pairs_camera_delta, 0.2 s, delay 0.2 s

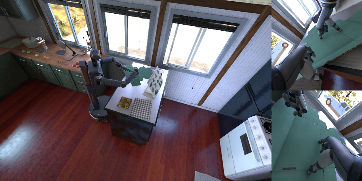R -6 -240 2022, -4 68 73, 9 -73 68, 73, tips 15 -13 123, 15 106 124, 6 44 74, -10 40 66, -21 39 60. L -172 -312 2040, 8 65 76, -95 28 -15, 26, tips 16 -18 107, 16 -74 108, 6 -44 74, -10 -40 66, -22 -39 59. Base. Camera 1327, 4 -68 -73

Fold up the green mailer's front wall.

R: position x=-1 y=+12 z=+13 rotation rx=-0.2 ry=-0.6 rz=+0.3 grip=-15 thumb thumb_x=+4 thumb_y=+7 thumb_z=+2 index index_x=+2 index_y=+3 index_z=-1 middle middle_x=+0 middle_y=+0 middle_z=+0 ring ring_x=+0 ring_y=+0 ring_z=+0 little little_x=-1 little_y=+0 little_z=+1 | L: position x=+47 y=-23 z=-5 rotation rx=-0.6 ry=-0.8 rz=+0.6 grip=-3 thumb thumb_x=+1 thumb_y=-3 thumb_z=-2 index index_x=+0 index_y=+0 index_z=+0 middle middle_x=+0 middle_y=+0 middle_z=+0 ring ring_x=+0 ring_y=+0 ring_z=+0 little little_x=+0 little_y=+0 little_z=+1 | base forward=+0 left=+0 turn_left=+0.0
